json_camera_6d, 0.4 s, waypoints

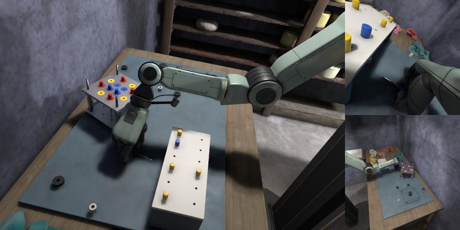R -130 124 749, -12 75 66, -43 56 -71, 11, tips 22 35 129, 24 77 130, 8 53 90, -13 48 79. Base. Camera 1493, 12 -75 -66
{"arm": {"position": [-0.130, 0.124, 0.749], "rotation": [0.895, 0.367, -0.255, -0.431, 0.557, -0.710], "gripper": 0.011, "thumb": [0.022, 0.035, 0.129], "index": [0.024, 0.077, 0.130], "middle": [0.008, 0.053, 0.090], "ring": [-0.013, 0.048, 0.079]}, "base": [0.000, 0.000, 0.000]}

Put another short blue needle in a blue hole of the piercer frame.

{"arm": {"position": [-0.124, 0.085, 0.714], "rotation": [0.895, 0.367, -0.255, -0.431, 0.556, -0.710], "gripper": 0.011, "thumb": [0.022, 0.035, 0.129], "index": [0.024, 0.077, 0.130], "middle": [0.008, 0.053, 0.090], "ring": [-0.013, 0.048, 0.079]}, "base": [0.000, 0.000, 0.000]}
